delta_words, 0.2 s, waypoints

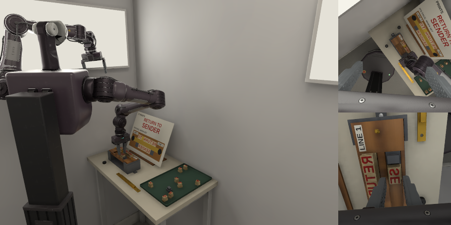R -314 634 1285, -1 100 0, -75 0 -66, 28. L -457 126 1365, 10 99 12, 99 -10 3, 110. Base. Camera 738, 0 28 96, 100 1 0

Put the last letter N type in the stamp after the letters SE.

R right 25 up 15 near 11 ccw 6 L right 0
